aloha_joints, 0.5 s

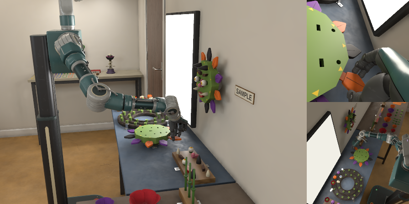R joints 30 49 -32 69 88 -61 -61, 557 -321 59, -1 1 -100, 59 80 0, 32, tips 15 24 124, 24 71 125, 6 70 125, -10 42 56, -22 42 51. Torso joints 803. Base. Camera 217 -1596 626, 17 94 -28, 98 -18 -1
[0.526, 0.850, -0.566, 1.200, 1.531, -1.066, -1.057, 0.33, 0.015, 0.024, 0.124, 0.024, 0.071, 0.125, 0.006, 0.070, 0.125, -0.010, 0.042, 0.056, -0.022, 0.042, 0.051, 0.803, 0.000, 0.000, 0.000]

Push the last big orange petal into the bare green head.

[0.484, 0.874, -0.561, 1.269, 1.526, -1.044, -1.018, 0.18, 0.016, 0.036, 0.121, 0.023, 0.064, 0.123, 0.006, 0.065, 0.124, -0.010, 0.042, 0.056, -0.021, 0.041, 0.052, 0.803, 0.000, 0.000, 0.000]
